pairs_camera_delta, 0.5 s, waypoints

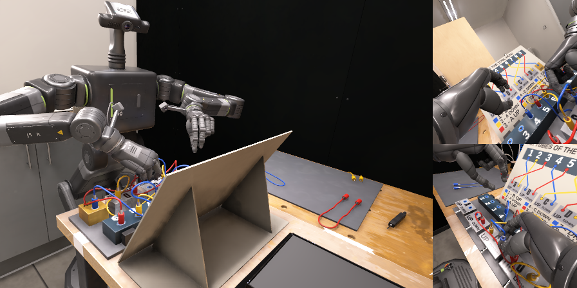R -197 88 765, 2 67 74, 98 13 -14, 7, tips 15 35 124, 23 56 126, 7 56 125, -10 43 56, -22 41 51. L -60 5 785, 7 93 -35, -31 35 88, 26, tips 15 -26 125, 23 -68 126, 7 -67 126, -10 -41 66, -22 -39 59. Base. Camera 1292, 8 -95 -32

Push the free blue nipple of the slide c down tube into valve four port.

R: position x=-2 y=+13 z=+6 rotation rx=-2.1 ry=+2.4 rz=-2.2 grip=-7 thumb thumb_x=+0 thumb_y=+9 thumb_z=-3 index index_x=-1 index_y=-4 index_z=-1 middle middle_x=-1 middle_y=-6 middle_z=-2 ring ring_x=+0 ring_y=-1 ring_z=+0 little little_x=+0 little_y=+0 little_z=+0 | L: position x=+0 y=+0 z=+0 grip=+1 thumb thumb_x=+0 thumb_y=+0 thumb_z=+0 index index_x=+0 index_y=+0 index_z=+0 middle middle_x=+0 middle_y=+1 middle_z=+0 ring ring_x=+0 ring_y=+0 ring_z=+0 little little_x=+0 little_y=+0 little_z=+0 | base forward=+0 left=+0 turn_left=+0.0
